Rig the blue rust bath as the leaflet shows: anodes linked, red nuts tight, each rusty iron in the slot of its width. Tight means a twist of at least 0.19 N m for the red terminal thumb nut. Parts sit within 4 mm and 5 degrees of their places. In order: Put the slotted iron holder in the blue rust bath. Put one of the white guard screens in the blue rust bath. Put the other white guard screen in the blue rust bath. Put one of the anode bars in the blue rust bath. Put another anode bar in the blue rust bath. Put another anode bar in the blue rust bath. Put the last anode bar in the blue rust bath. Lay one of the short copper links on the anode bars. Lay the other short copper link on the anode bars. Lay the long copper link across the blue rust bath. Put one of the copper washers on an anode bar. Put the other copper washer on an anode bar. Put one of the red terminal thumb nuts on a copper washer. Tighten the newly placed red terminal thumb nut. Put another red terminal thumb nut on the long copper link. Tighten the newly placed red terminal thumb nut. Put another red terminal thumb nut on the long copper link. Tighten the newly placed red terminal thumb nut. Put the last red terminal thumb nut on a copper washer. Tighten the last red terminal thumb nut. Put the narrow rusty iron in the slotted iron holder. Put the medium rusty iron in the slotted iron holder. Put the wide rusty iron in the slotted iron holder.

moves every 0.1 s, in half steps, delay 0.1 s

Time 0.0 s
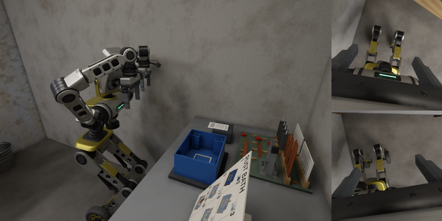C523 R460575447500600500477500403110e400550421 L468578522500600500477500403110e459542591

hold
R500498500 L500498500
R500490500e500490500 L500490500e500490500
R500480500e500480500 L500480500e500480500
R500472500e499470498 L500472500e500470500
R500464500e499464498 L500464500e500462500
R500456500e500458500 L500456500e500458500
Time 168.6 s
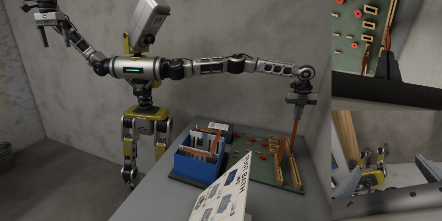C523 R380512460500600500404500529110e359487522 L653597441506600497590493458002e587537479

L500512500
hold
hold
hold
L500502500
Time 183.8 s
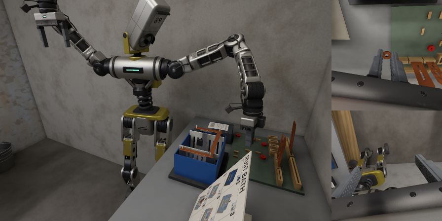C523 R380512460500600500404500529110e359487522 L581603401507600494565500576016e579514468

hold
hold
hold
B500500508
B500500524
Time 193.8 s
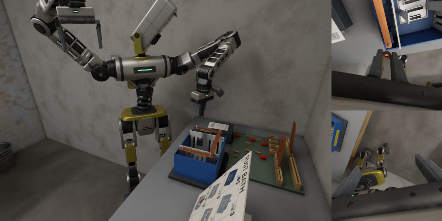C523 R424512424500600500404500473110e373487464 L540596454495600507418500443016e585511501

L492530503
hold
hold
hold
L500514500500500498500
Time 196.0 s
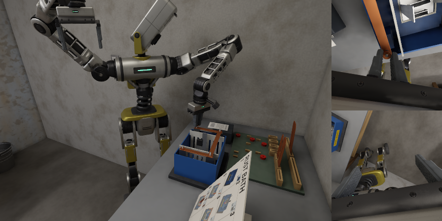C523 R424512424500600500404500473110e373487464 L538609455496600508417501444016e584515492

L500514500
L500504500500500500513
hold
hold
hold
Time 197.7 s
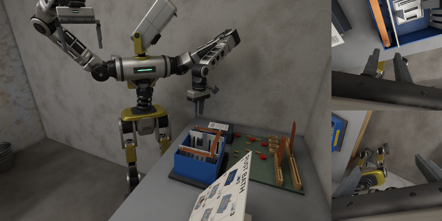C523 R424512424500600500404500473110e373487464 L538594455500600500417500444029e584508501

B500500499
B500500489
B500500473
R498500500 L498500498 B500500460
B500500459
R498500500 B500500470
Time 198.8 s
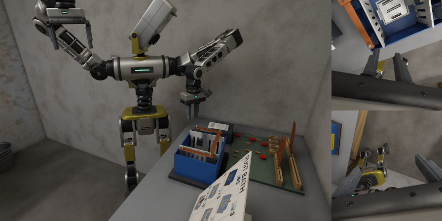C523 R413512429500600500401500485110e367487476 L530594446500600500411500455029e581508486

hold
hold
hold
Le494490499
Le485478499
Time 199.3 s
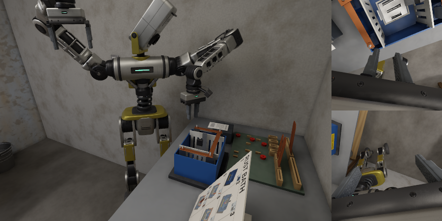C523 R413512429500600500401500485110e367487476 L530594446500600500411500455029e581508486

Le479470499
L507488503500498500505
L517468504500496500500
L541474511500492500500
L570504519500484500500
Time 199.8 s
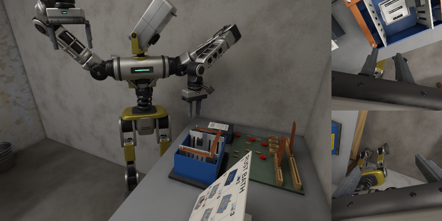C523 R413512429500600500401500485110e367487476 L533590447501600500412500453034e579503490

L588530525500478500500e545548574
L592538526500476500500e544562578
L592540524500478500500
L591540520502478498500
L589542515502478498500e520568559
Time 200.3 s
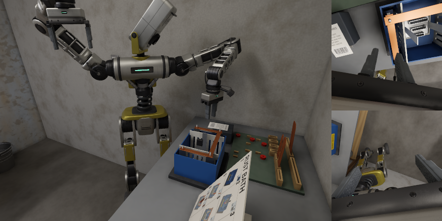C523 R413512429500600500401500485110e367487476 L556598453499600500423499436034e591519510

L592544508500476498500e505530542
L594544499500476498500
L596542490502476498500
L594542481502476498500
L590542471500476498500
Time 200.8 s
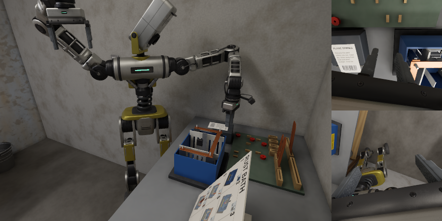C523 R413512429500600500401500485110e367487476 L581610453500600500439500421034e594528520

L583538467498478498500
L569534470500482498500e496654499
L559530470500482500500e488624482
L555528463500484498500e486582464
L566534456500482498500
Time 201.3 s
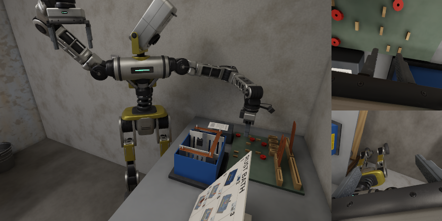C523 R413512429500600500401500485110e367487476 L601620445499600500454499411034e594558518

L575540450500478498500
L573550451500478498500
L559552460500482498500
L534552476
L514542491
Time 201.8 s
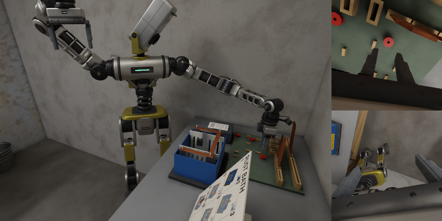C523 R413512429500600500401500485110e367487476 L618632434499600500470500405034e588573501

L505522497
L502506500
hold
hold
L502516500
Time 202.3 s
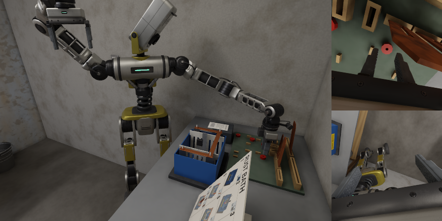C523 R413512429500600500401500485110e367487476 L619636433500600500470500405034e587575498

L502532500
L500538498
L500534498
L500526500500498500500
L500518500
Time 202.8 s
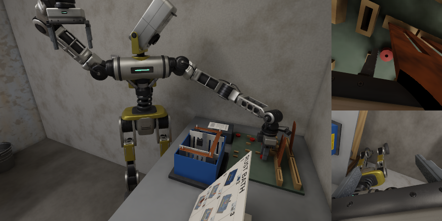C523 R413512429500600500401500485110e367487476 L619644433500600500471500404034e585578496

L500510500
hold
L500500500
L500500500500500500466
hold
hold
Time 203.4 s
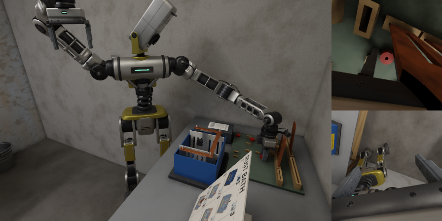C523 R413512429500600500401500485110e367487476 L619646433500600500471500404025e584578496

hold
L500496500
L500482500
L500466500
L500460500
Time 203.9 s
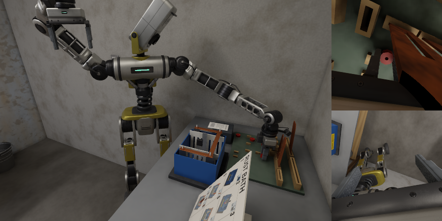C523 R413512429500600500401500485110e367487476 L619644433500600500471500404024e585578496

L500464500
L498478500
hold
hold
hold
hold
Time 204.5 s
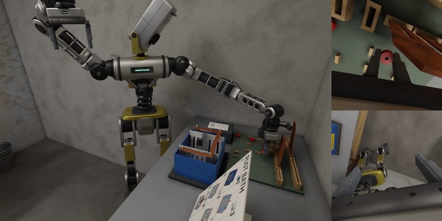C523 R413512429500600500401500485110e367487476 L619637433500600500471500404024e587575498

L494472499
L482444500498492502500e510488518
L461436501494470508500e511490530
L441444501491450512500
L428448500489440515500
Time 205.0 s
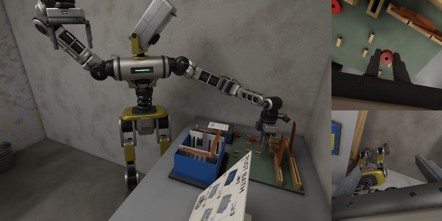C523 R413512429500600500401500485110e367487476 L613627433497600496486496401024e588573502

L420450498487438515500
L418450498487438515500
L420452500487438515500e503492542
L420454502485438516500e500498537
L421454504485438516500e496506536
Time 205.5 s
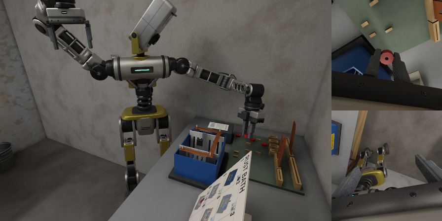C523 R413512429500600500401500485110e367487476 L591613433491598480543486411024e591570514

L422456508488438517500e493516530
L425460513489436517500e489522523
L429466520501436512500e497510503
L432470526512438509500e505492478
L435472529518438508500
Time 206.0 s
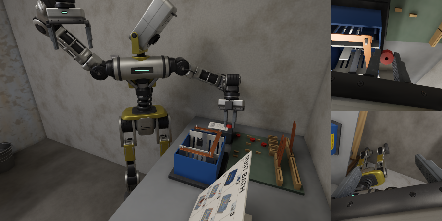C523 R413512429500600500401500485110e367487476 L571602437496595469587488452024e589573521

L436474533518438508500e514464464
L435478537518438508500e513458460
L434480542520438508500e508472453
L432480542520436508500e502490446
L432480542518436508500e497494443
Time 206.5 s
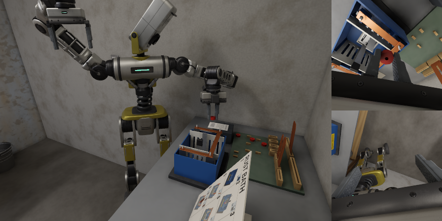C523 R413512429500600500401500485110e367487476 L553595446503599486600498507024e592565510

L437486539519438510500e494492448
L444496535518442508500e497490458
L461520525512462506500e498492482
L476536514505486503500e503492503
L489528507e504494507
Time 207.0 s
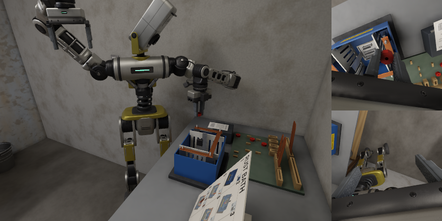C523 R413512429500600500401500485110e367487476 L539596455500600500586500550024e591563499

hold
hold
hold
L502518498500498500500
L501536496500496500500
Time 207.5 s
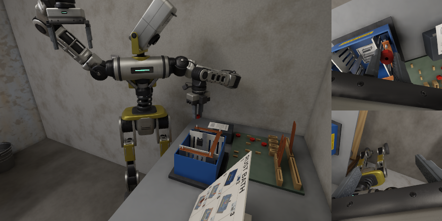C523 R413512429500600500401500485110e367487476 L538599455500600500586500550024e592562500

L501540496
L500532498
L500518500
hold
hold
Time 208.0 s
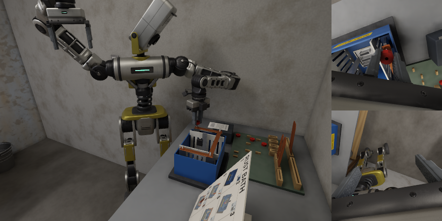C523 R413512429500600500401500485110e367487476 L538607455500600500586500552024e592565501

hold
L500504502
L498510502
L498512502
L500510500
L500506500
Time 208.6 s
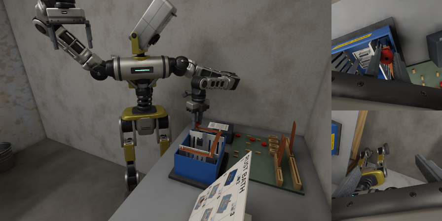C523 R413512429500600500401500485110e367487476 L538609455500600500586500552024e591565502

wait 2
L500500500
hold
L500504500
L500508500500508500500
L500506500500548500500
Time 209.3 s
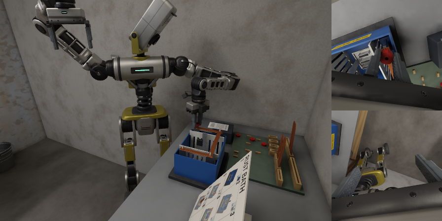C523 R413512429500600500401500485110e367487476 L538610455500600500586500551024e592565502

L500502500500594500500
L502502498500614500500
L502502498500618500500
L502502498500618500500
L502502498500618500500
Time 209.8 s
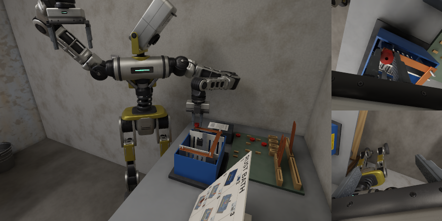C523 R413512429500600500401500485110e367487476 L538610455500600500593500464024e592564502

L500502498500620500500
L500502498500620500500
L500502498500618500500
L502502498500618500500
L502502498500620500500
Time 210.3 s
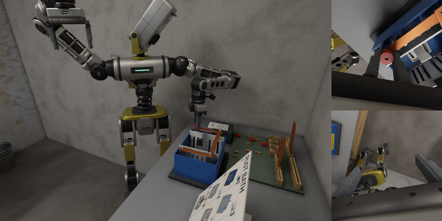C523 R413512429500600500401500485110e367487476 L538610455500600500509500400024e592563502

L500502498500620500500
L500502498500618500500
L500502498500618500500
L500502500500620500500
L500502500500620500500
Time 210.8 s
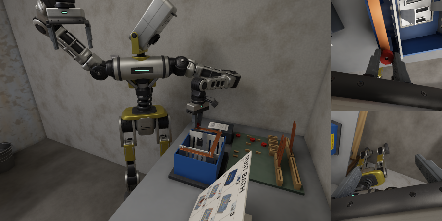C523 R413512429500600500401500485110e367487476 L538610455500600500415500448024e592562502

L500502500500618500500
L500502500500616500500
L500502500500602500500
L500502500500580500500
L500502500500546500500
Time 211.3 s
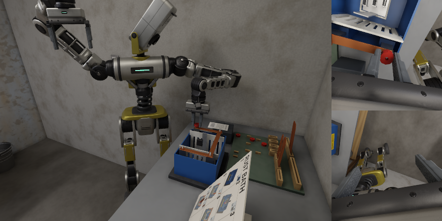C523 R413512429500600500401500485110e367487476 L538610455500600500411500545024e592561501

L500502500500516500513
hold
hold
hold
L502500500500492500500
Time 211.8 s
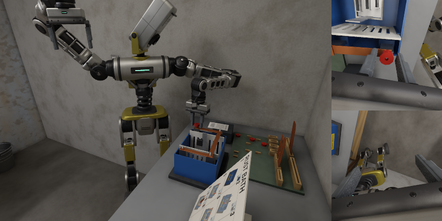C523 R413512429500600500401500485110e367487476 L538611455500600500418500557037e592561501

L502498500500452500500
L500498500500406500500
L500498500500386500500e500496500
L500498500500382500500
L500498500500382500500
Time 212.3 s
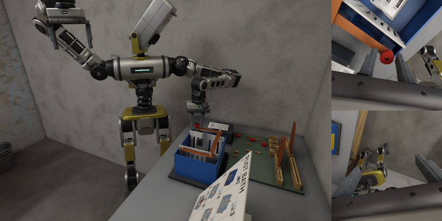C523 R413512429500600500401500485110e367487476 L538610455500600500400500492037e593561502

L500498500500382500500
L500498500500382500500
L500498500500382500500
L500498500500382500500
L500498500500380500500
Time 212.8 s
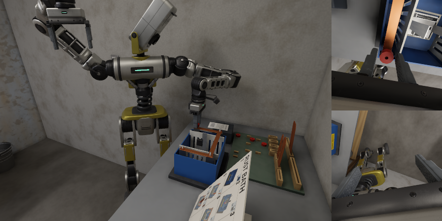C523 R413512429500600500401500485110e367487476 L538610455500600500463500407037e592562502

L500500500500380500500
L500500500500382500500
L500500500500382500500
L500500500500382500500
L500500500500382500500
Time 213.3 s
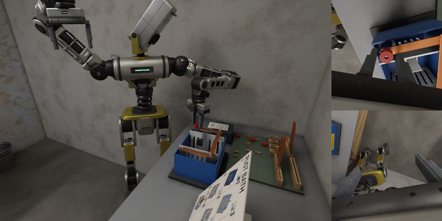C523 R413512429500600500401500485110e367487476 L538609455500600500567500426037e592563502

L500500500500382500500
L500500500500382500500
L500500500500382500500e500500498
L500502500500382500500
L500500500500380500500
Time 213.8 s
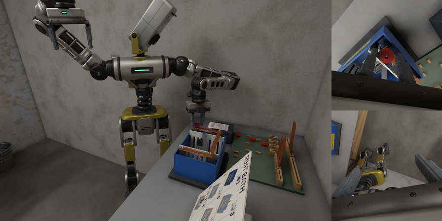C523 R413512429500600500401500485110e367487476 L538609455500600500596500527037e592564502

L500500500500380500500
L500500500500382500500
L500500500500382500500
L500500500500384500500
L500500500500396500500
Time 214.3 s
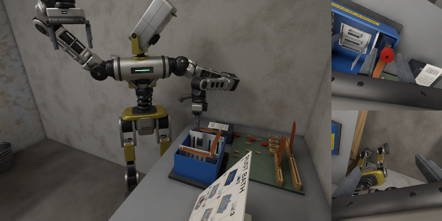C523 R413512429500600500401500485110e367487476 L538609455500600500518500598037e591566502

L500500500500416500463
L500500500500450500500
hold
hold
hold
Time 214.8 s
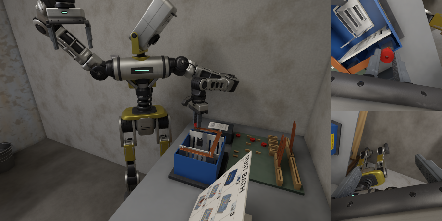C523 R413512429500600500401500485110e367487476 L538609455500600500467500594024e591568502

hold
L500500500500550500500
L500500500500598500500
L500500500500616500500
L500500500500618500500
L500500500500618500500
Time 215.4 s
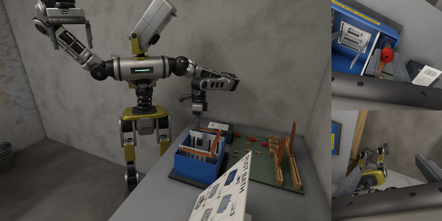C523 R413512429500600500401500485110e367487476 L538609455500600500535500594024e591567502

L500500500500618500500
L500500500500618500500
L500500500500620500500
L500500500500620500500
L500500500500618498500
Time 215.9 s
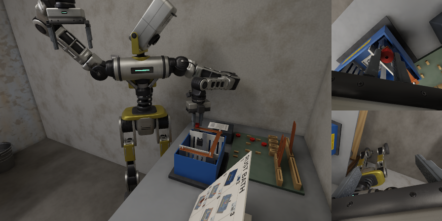C523 R413512429500600500401500485110e367487476 L538609455500600500600500510024e592565502

L500500500500618498500
L502500500500618500500
L502500500500618500500
L500500500500618500500
L500500500500620498500e503488497
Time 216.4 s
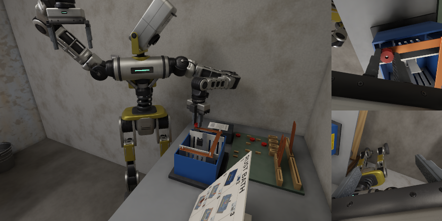C523 R413512429500600500401500485110e367487476 L538610455500600500553500415024e592563502

L500500500498620500500
L502500500500618500500
L502500498500618500500
L500500498498618500500
L500500498498618500500
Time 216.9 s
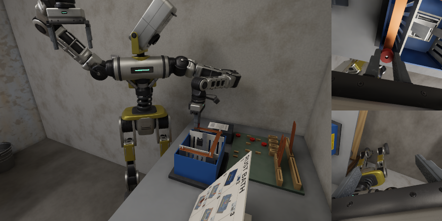C523 R413512429500600500401500485110e367487476 L538610455500600501448500415024e592561502

L500502498498620500500
L500502498498620500500
L500500498498618500500
L500502498500616500500
L500500498500604500500
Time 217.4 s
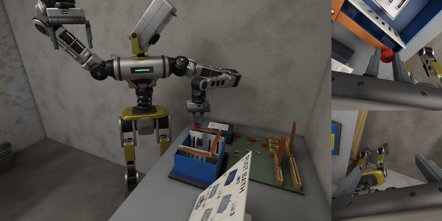C523 R413512429500600500401500485110e367487476 L538610455500600500400500509024e593560502

L500500498498584500500
L500500500498548500500
L500500500500516500513
hold
hold
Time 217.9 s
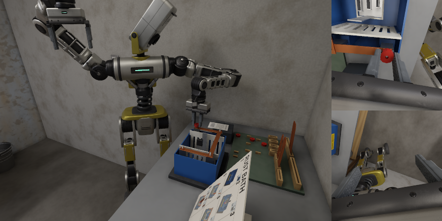C523 R413512429500600500401500485110e367487476 L538610455500600500417500556036e593560501

hold
L500500500500492500500
L500500500500450500500
L500500500500406500500
L500500500500386500500
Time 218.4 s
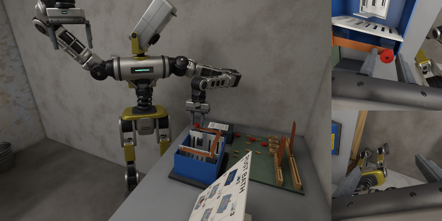C523 R413512429500600500401500485110e367487476 L538610455500600500406500534037e593560501

L500500500500382500500
L500500500500382500500
L500500500500382500500
L500500500500382500500
L500500500500382500500
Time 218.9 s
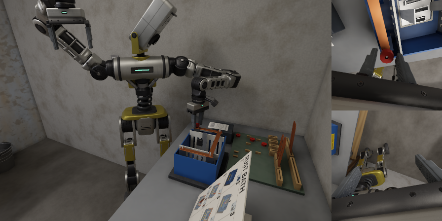C523 R413512429500600500401500485110e367487476 L538610455500600501428500431037e592562502

L500500500500382500500
L498500500500382500500e500498498
L500500498500382500500
L500500500500382500500
L500500500500380500500
